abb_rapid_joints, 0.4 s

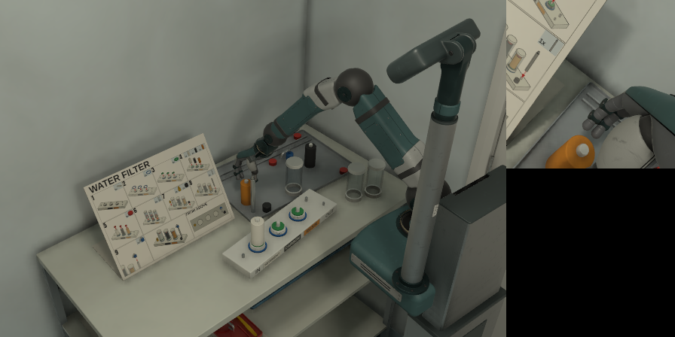R joints -15 41 100 6 13, 637 177 101, -10 12 -99, 99 8 -9, 52, tips 15 14 124, 24 80 125, 6 80 125. Torso joints 691. Base. Camera -696 1084 1378, 65 -46 -61, -58 -81 -1
MoveAbsJ [-14.9,40.8,100.3,6.3,13.3], vmax, fine, tool0;
g_MoveTo 51.6;
Set_thumb [15.2,13.6,124.4];
Set_index [24.0,80.1,125.5];
Set_middle [6.5,80.3,125.2];
Set_torso [690.8];
Set_base [0.0,0.0,0.0];

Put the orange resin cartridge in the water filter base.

MoveAbsJ [-14.9,43.1,100.2,4.0,13.3], vmax, fine, tool0;
Set_thumb [15.3,13.8,124.3];
Set_index [24.0,80.3,125.5];
Set_middle [6.5,80.4,125.1];
